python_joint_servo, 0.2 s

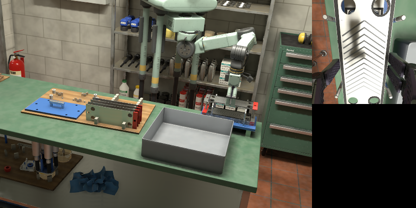R joints -49 110 90 95 70 89 -97, 751 -6 145, 0 0 -100, 78 -63 0, 89. Torso joints 602. Base. Camera 2142 -1042 870, -83 37 -42, 38 92 7
arm.servo_j([-0.847, 1.927, 1.562, 1.652, 1.220, 1.552, -1.697])
arm.gripper.move(0.089)
torso.move(0.602)
base.move(0.000, 0.000, 0.000)

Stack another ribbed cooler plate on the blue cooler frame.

arm.servo_j([-0.851, 1.896, 1.561, 1.667, 1.247, 1.543, -1.709])
arm.gripper.move(0.080)
